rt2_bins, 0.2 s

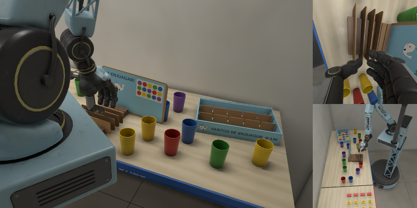R 359 369 125, 33 16 -93, 80 48 36, 12, tips 0 -19 175, 30 17 178, 0 16 178, -30 17 177. Base. Camera 47 -386 584, 53 70 -49, 82 -58 5

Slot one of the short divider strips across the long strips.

0 105 152 121 133 125 125 243 128 131 127 128 126 128 128 126 128 128 126 128 128 128 128
